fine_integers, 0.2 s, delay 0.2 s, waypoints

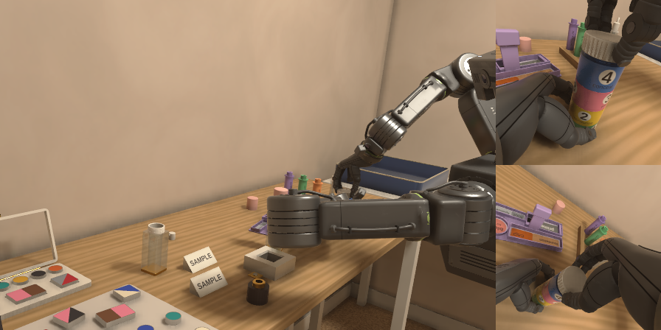R 418 0 120, -1 1 -100, 96 -28 -1, 34, tips 12 16 104, 20 63 105, 5 63 104, -9 36 47, -18 35 43. L 419 2 18, -10 -78 -61, -99 14 -1, 35, tips 13 -15 104, 21 -62 105, 7 -63 105, -9 -36 47, -18 -35 43. Base. Camera -162 1094 432, 63 -74 -21, -75 -66 10
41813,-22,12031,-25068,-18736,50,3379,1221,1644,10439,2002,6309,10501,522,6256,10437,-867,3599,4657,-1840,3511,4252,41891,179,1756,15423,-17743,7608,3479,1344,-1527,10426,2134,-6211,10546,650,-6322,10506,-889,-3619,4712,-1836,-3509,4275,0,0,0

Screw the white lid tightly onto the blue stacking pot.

41818,268,11765,-30935,-5827,113,3590,1215,1540,10440,1995,6418,10503,524,6371,10449,-878,3620,4627,-1782,3416,4339,41874,103,1612,15364,-17835,7544,2045,1578,-4896,9251,1810,-4357,10055,511,-4545,9916,-908,-3644,4704,-1804,-3511,4271,55,-22,9
